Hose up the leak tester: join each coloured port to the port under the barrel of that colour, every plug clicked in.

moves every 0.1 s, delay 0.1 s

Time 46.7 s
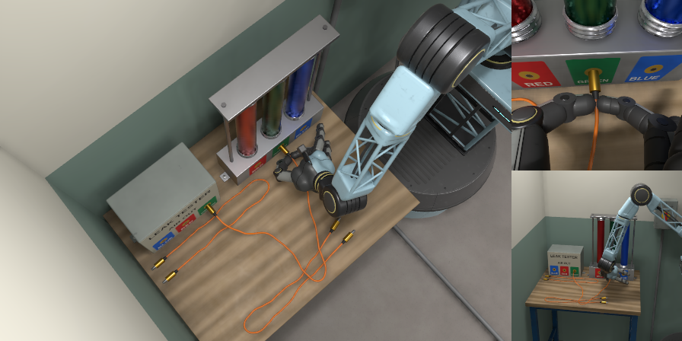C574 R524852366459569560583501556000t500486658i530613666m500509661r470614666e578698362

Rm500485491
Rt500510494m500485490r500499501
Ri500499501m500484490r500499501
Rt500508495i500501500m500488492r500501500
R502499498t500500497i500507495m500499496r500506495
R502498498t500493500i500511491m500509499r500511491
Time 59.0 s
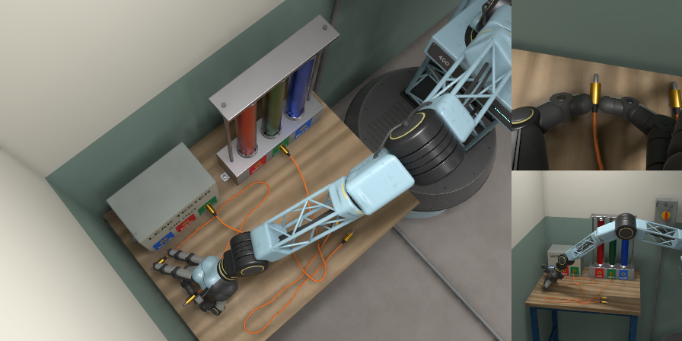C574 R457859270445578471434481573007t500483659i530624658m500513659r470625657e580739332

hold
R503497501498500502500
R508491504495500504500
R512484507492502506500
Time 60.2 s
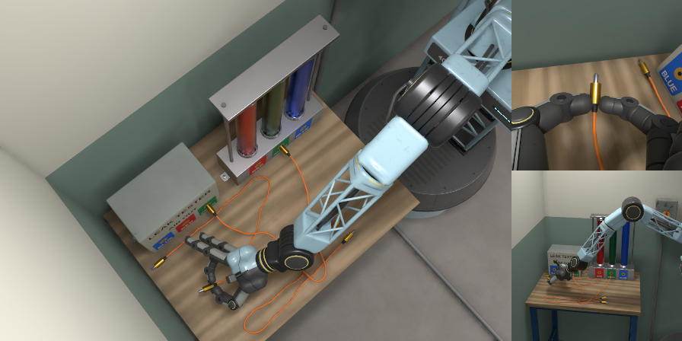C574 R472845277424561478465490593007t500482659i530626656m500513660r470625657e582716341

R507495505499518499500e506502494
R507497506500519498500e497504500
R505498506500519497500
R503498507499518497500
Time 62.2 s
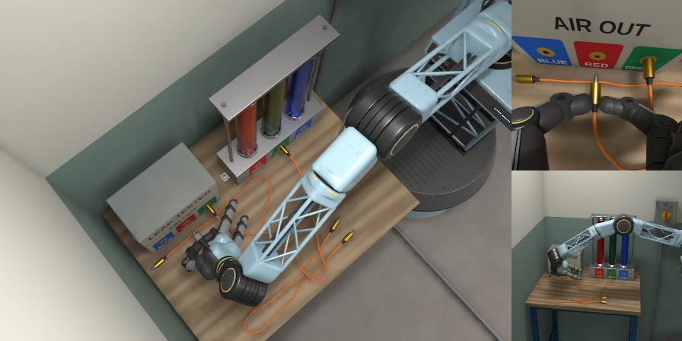C574 R462850306459577548576500565007t500483659i530626656m500512660r470625657e562744347

hold
R499500501
hold
hold
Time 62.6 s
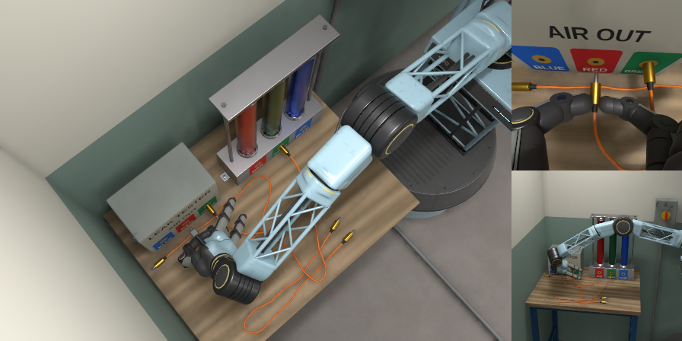C574 R461850307460578549577499564007t500483659i530626656m500512660r470625657e561745348

hold
R500500501499500500500
R498499502
R497499503499501499500
R496499503499501499500
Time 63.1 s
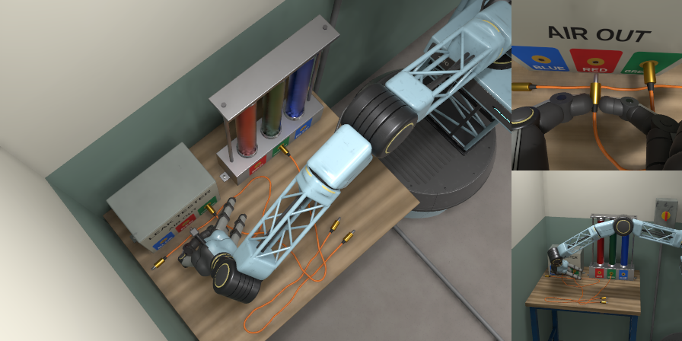C574 R461850307460578548577500564007t500483659i530626656m500512660r470625657e560745348

R497500504499500499500e499498501
R497499504499500499500
R497498503
R497500503
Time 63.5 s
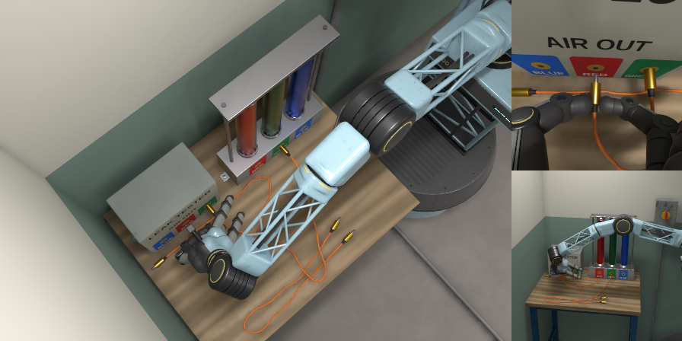C574 R459850309462579547577500564007t500483659i530626656m500513660r470625657e559744349

R497500503
R498500504
R497500504
R497499503
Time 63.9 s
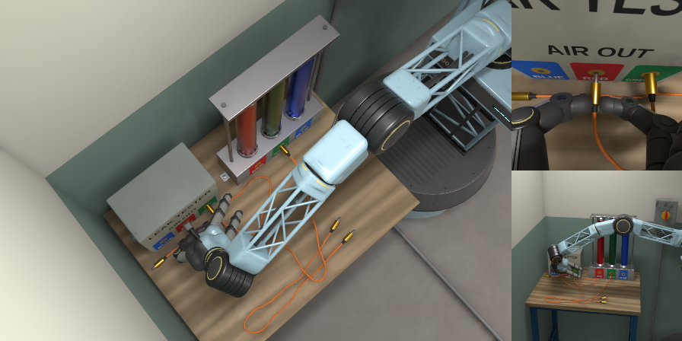C574 R458850310462579547577499564007t500483659i530626656m500513660r470625657e559744350

R496499505
R496500506
R495500507
R494500508500500500500
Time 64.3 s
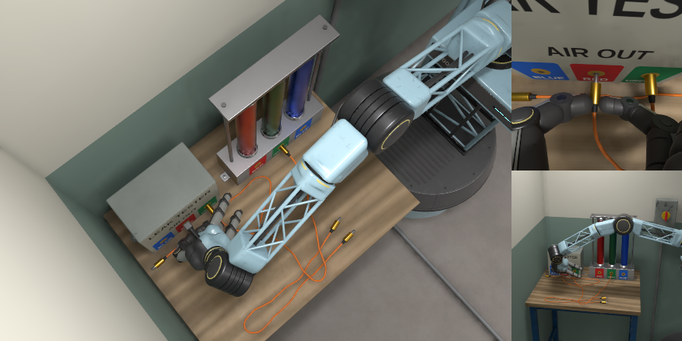C574 R458850310462580547577500564007t500483659i530626656m500513660r470625657e559744350

R492500510
R500500501500500500500 B500500500
R502501498
hold
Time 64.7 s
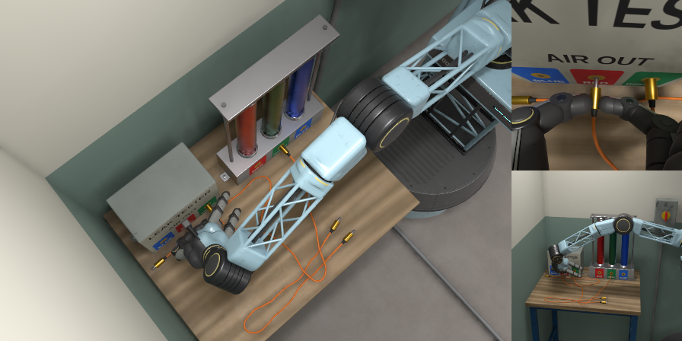C574 R458850310462580546577499564006t500482659i530626656m500512660r470625657e559744351

hold
R500500500
R501499499
hold
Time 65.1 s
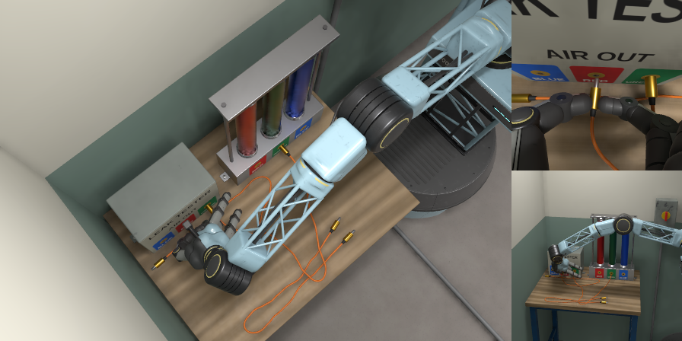C574 R458850310462580547577499564006t500482660i530626656m500512659r470625657e559744350

hold
R499500501
R499500501499500501500
R500499501497499501500
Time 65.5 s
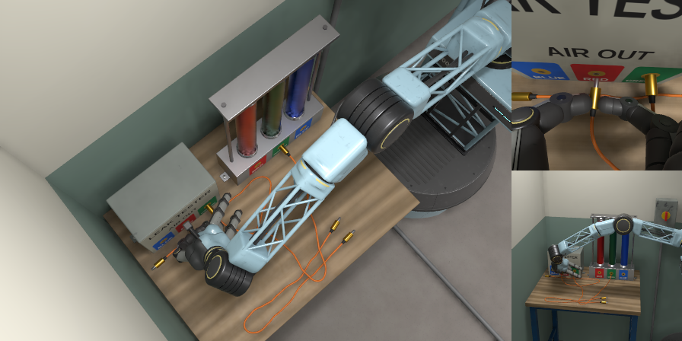C574 R458850310461580546577501564006t500482660i530626656m500512659r470625657e559744351

R500498501496497501500
R500497501496497502500
R500498501497498501500
R500499501
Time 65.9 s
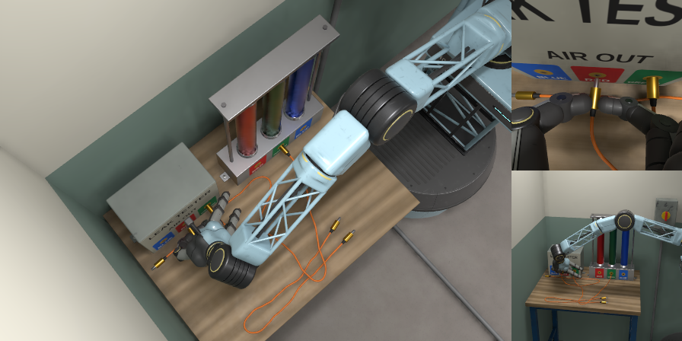C574 R458849310458581541574505567006t500482660i530626656m500512659r470625657e559737353

R498499502
R498500502
R498500503
R498500503
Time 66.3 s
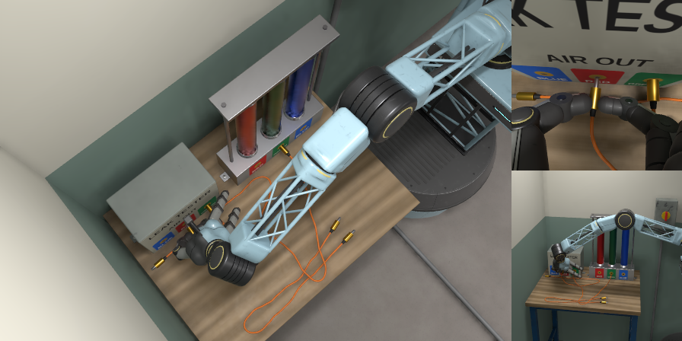C574 R457849311458581540574505567006t500482660i530626656m500512659r470625657e558737354

R498499502
R499500502
R499500502
hold
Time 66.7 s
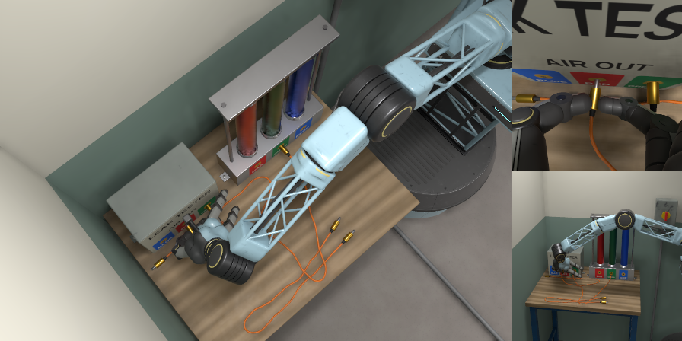C574 R457849312458582540574505567006t500482660i530626656m500511659r470625657e558737354

hold
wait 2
R499500502
R498500503
R497500504
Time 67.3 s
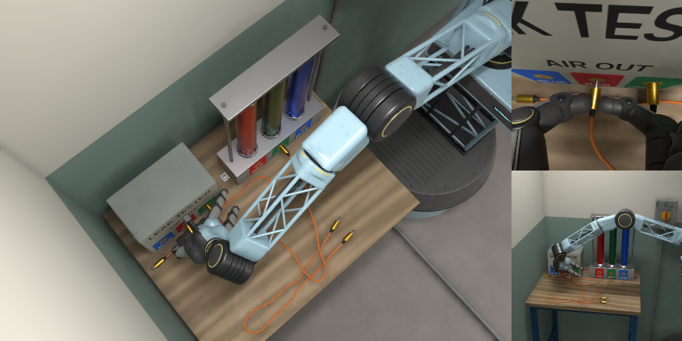C574 R457849312458582540574505567006t500482660i530626655m500511659r470625657e558737354

R497500504
R497500505
R496500505
R496500506
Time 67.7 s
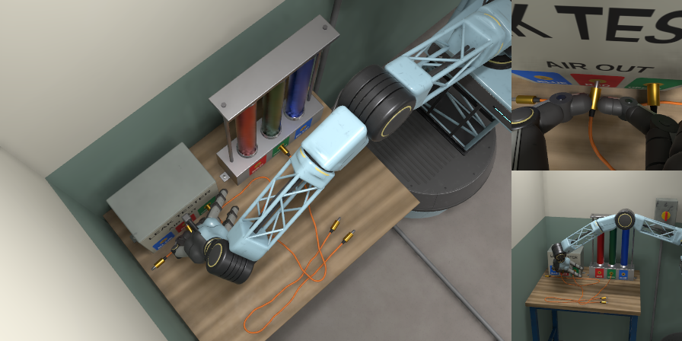C574 R456849312458582540574505567006t500482660i530627655m500511658r470625657e558737354

R496500506i500502498
R495499507500501500500i500503497
R495500507
R496500506
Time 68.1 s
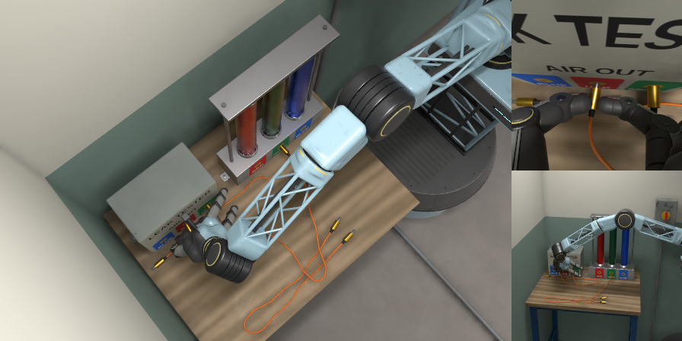C574 R456849312459582540575505566006t500482660i530629652m500511658r470625657e558737355

R500500501
Ri500498501
hold
hold
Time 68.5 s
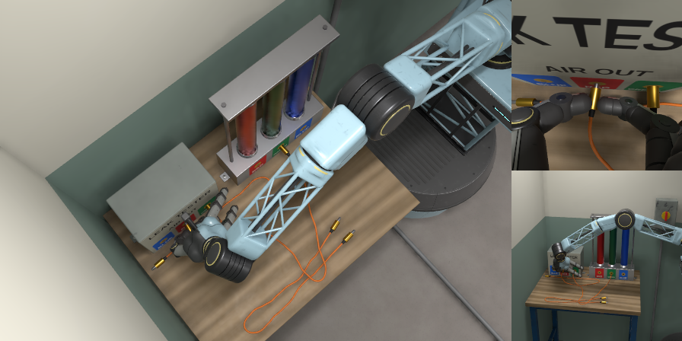C574 R456849312459582540575505566006t500482660i530628653m500511658r470625657e558737355

R500500501
Ri500498502
R500501500t500515491m500480488r500501499
R502502499t500501499i500501500m500497499r500501500
R502502498t500499500i500499500m500499500
Rm500501500
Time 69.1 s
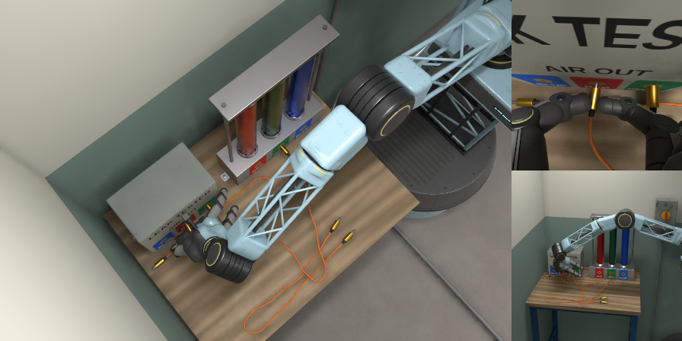C574 R456849312459582541575505566006t500481660i530628654m500511659r470624657e558738354

R503502496500501500500t500499500i500502498r500500501
R505504493500504500500t500498500i500502498m500502499r500501500
R507505491500507500500t500494500i500504496m500505500
R507505491500508500500t500496498i500501499m500506500
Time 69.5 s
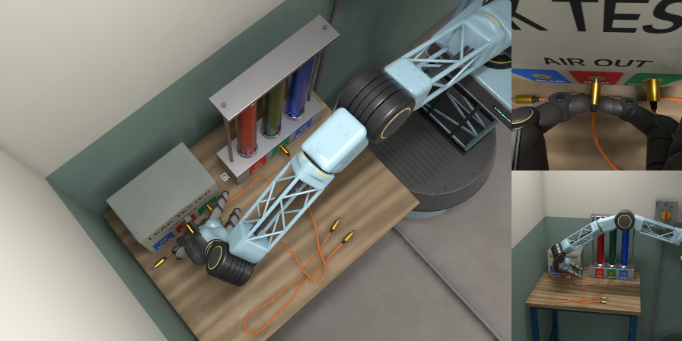C574 R458851310461582543579505562011t500479660i530627654m500513658r470625657e558741352

R506504494500507500500t500499498i500498502m500505501
R503502497t500502498m500502501
Rt500503499i500497503
hold
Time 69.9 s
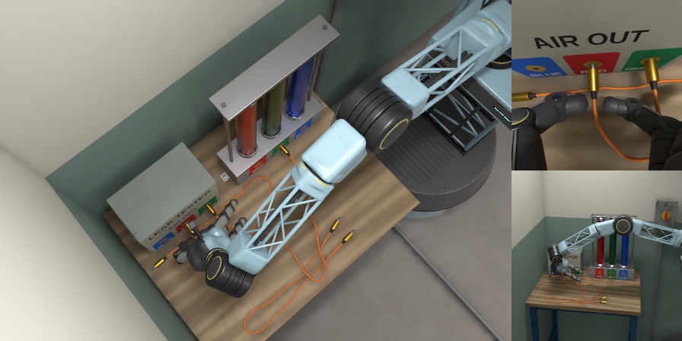C574 R460852308464582545582505557016t500478658i530626656m500518660r470625657e558745350

hold
R500500500t500503500m500498500
Rt500505500m500496500
Rm500496500
Rt500504500m500495500
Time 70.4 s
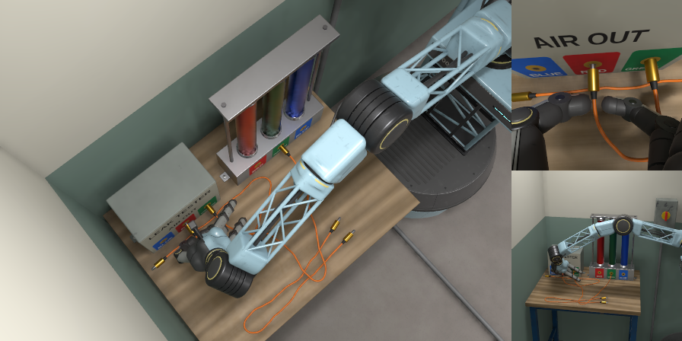C574 R460852308464582545582505557008t500483658i530625657m500515660r470625657e558745350

Rt500504500m500495500
Rt500504500
Rt500504500m500495500
Rt500501500m500495500
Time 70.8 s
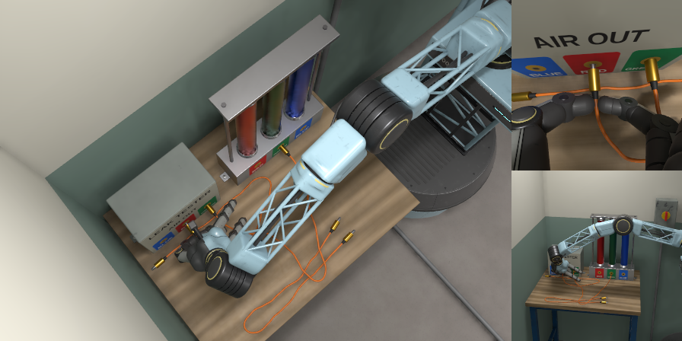C574 R460852308464582545582505557002t500486659i530625657m500511660r470625657e558745350

Rt500499499
Rt500504498m500495497r500499501
Rt500505497i500498502m500494496r500497503
Ri500496503r500495504
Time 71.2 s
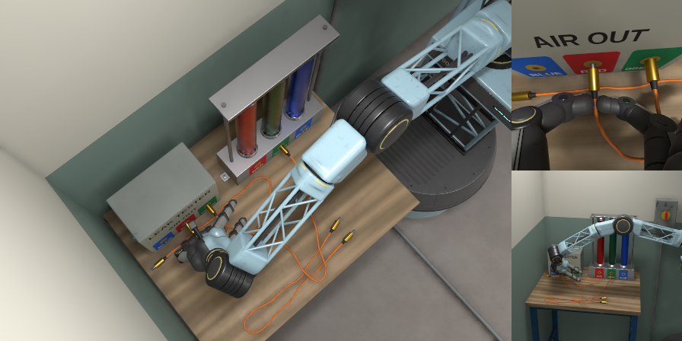C574 R460852308464582545582505557000t500485659i530625657m500509660r470624657e558745350

Ri500496504
Rt500505497i500496503m500494496r500496503
Rt500506497i500494505m500493496r500494505
Rm500492496r500493506
R500499501i500494505m500492495r500493505
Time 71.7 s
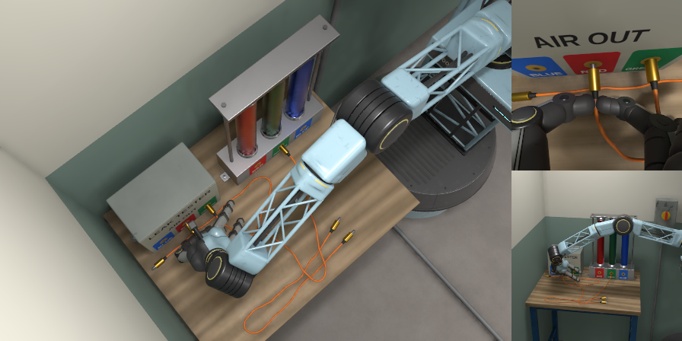C574 R460852308464582545582505557000t500486658i530617663m500509660r470617664e558745350

R499498502t500507496m500491495r500497502
R497498503i500498501m500490494r500500499
R496499505t500507496i500501499r500498501
R495500507t500508496i500501499m500489494r500497502
